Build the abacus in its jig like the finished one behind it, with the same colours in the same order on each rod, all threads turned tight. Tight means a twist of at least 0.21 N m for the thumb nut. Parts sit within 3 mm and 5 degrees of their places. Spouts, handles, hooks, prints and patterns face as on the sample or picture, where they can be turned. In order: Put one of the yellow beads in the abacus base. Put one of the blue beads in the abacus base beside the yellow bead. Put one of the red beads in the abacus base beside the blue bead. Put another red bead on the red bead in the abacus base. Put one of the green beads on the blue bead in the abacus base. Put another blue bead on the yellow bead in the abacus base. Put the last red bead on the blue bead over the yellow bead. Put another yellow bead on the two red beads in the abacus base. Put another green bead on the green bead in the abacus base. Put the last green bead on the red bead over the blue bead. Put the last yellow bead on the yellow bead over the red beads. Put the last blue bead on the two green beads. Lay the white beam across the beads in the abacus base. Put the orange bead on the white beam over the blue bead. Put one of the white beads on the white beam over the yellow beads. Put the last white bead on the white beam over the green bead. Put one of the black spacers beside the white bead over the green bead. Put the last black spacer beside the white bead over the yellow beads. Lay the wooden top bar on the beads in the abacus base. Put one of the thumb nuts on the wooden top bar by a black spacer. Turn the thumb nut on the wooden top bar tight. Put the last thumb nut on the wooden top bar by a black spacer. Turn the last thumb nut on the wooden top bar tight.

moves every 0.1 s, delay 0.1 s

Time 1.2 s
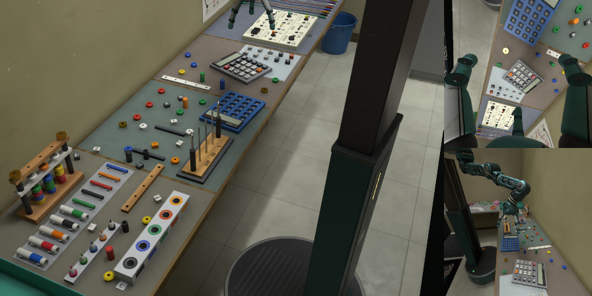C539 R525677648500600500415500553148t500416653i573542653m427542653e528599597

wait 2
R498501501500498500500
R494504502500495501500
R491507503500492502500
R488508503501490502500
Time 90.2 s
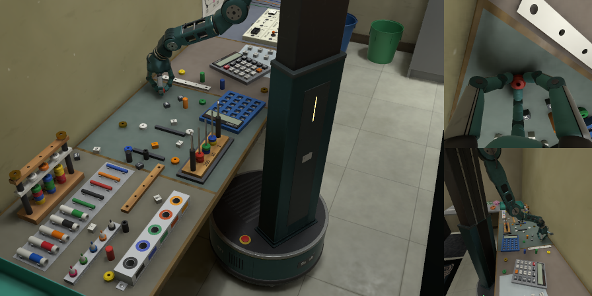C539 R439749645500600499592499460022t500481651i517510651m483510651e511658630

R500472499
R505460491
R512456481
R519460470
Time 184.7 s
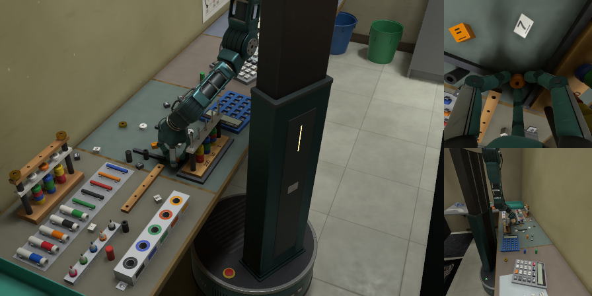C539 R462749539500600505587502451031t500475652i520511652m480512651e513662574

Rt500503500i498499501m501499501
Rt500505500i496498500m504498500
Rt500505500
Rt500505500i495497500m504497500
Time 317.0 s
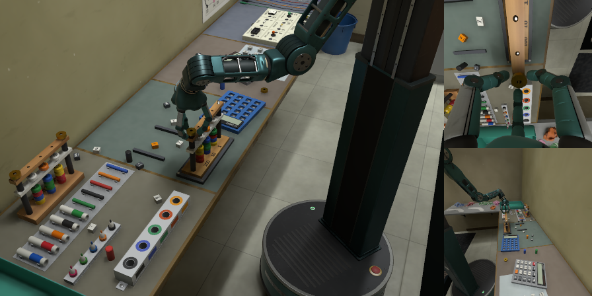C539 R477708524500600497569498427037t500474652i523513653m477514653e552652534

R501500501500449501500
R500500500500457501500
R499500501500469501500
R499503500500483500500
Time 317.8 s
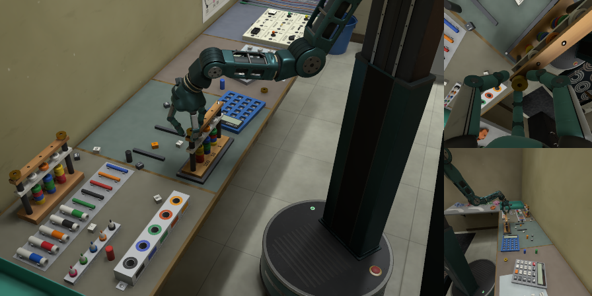C539 R477709524500600498599500485036t500474652i522513651m477514653e558656540

hold
hold
Ri502501503
Rt500504500i500500502m504498500
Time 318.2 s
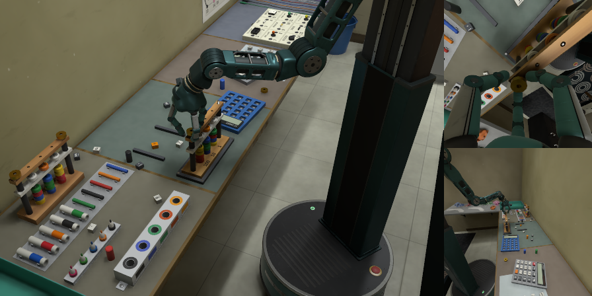C539 R477710525500600498599500485036t500474652i522512650m477514653e558655539

Rt500505500i495497502m505497500
R500507500i493496502
Rt500505500m505497500
Rt500505500i498499501m501500499
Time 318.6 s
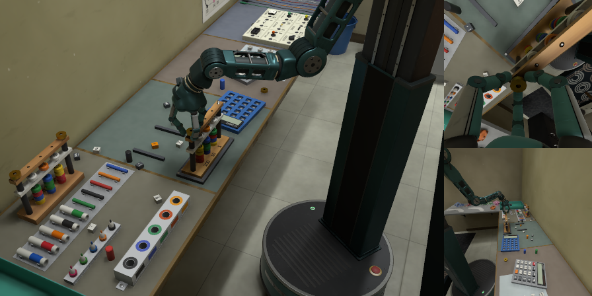C539 R477709525500600499599500485027t500479652i518510652m479512653e558655539

Rt500502499i499499500m505497498
Rt500511495i487492493m517490491
Rt500519489i475486485m528484483
R500507499499503499500t500523486i471483480m533481477
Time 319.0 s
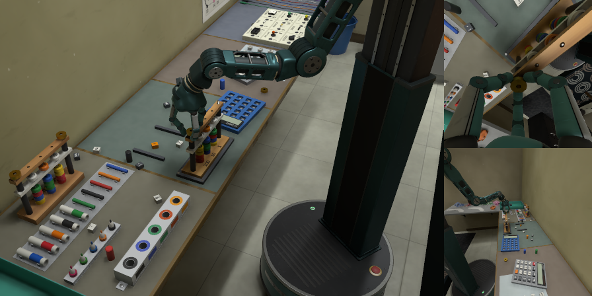C539 R477710525500600498599500485024t500482651i517510650m481511653e558656539

R500507499499510500500t500522488i471484482
R500507499500522500500i473484483
R499507499500538500500m532482478
R498506499501544500500t500523486i475486484
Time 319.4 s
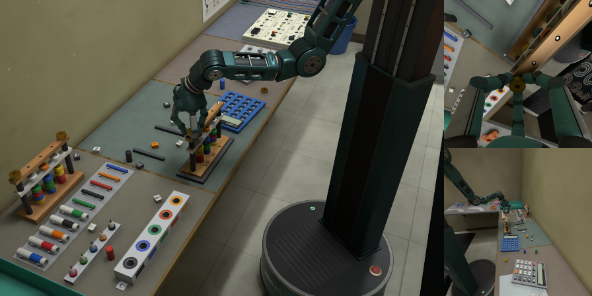C539 R478710525501600496591498458022t500480652i513508649m481511652e556655538

R495506499502538501500
R495506500502526500500m530483480
hold
hold
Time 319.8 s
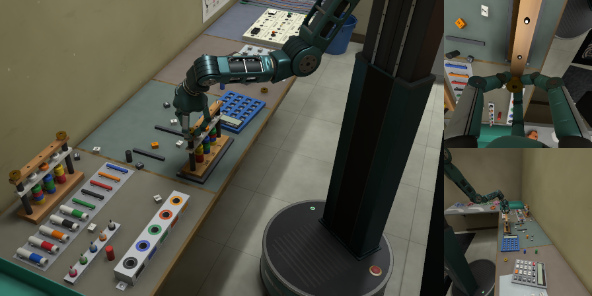C539 R478710525499600497570498428020t500478652i512507648m484510651e552652535

hold
hold
hold
R498502499500500500500
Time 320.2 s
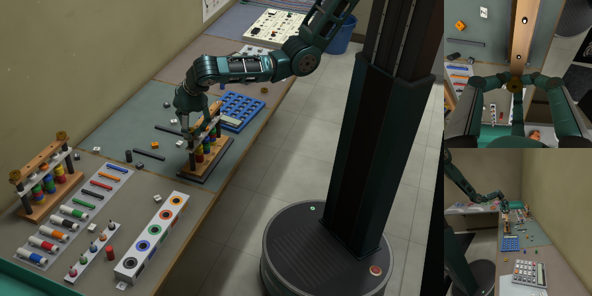C539 R478710525499600497570498428020t500478652i512507648m484510651e552652535

hold
hold
hold
R498502499
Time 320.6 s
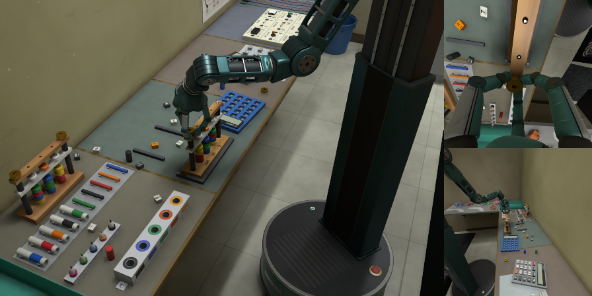C539 R478710525499600496570498429020t500478652i512507648m484509651e553653535

R499501499500500500500
hold
hold
hold
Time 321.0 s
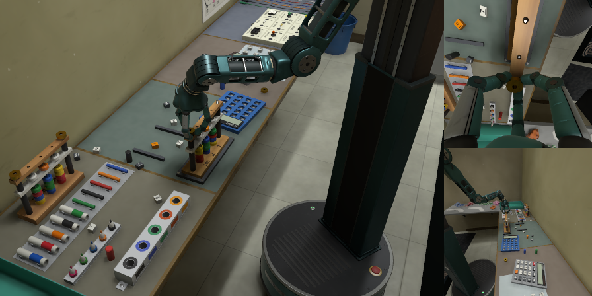C539 R478710525499600495570497429020t500478652i512507648m484509651e553653535

Rt500522488i481488487m525486484
Rt500510496i491495496m511494495
Rt500499500i500500501m499500500
Rt500499500i501500500
R498501500t500499500i501501500m498501500
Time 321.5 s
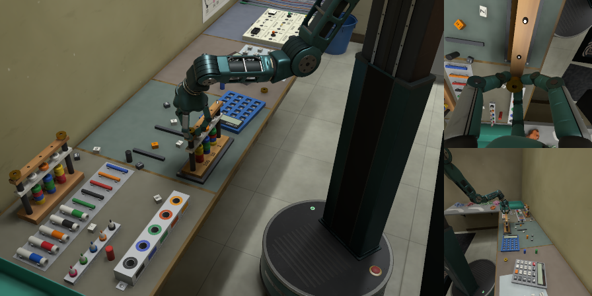C539 R478710525499600496570497429023t500476653i513508649m482510651e553653535

Rt500499500i502501500m498501500
Rt500498499i502501500
hold
hold
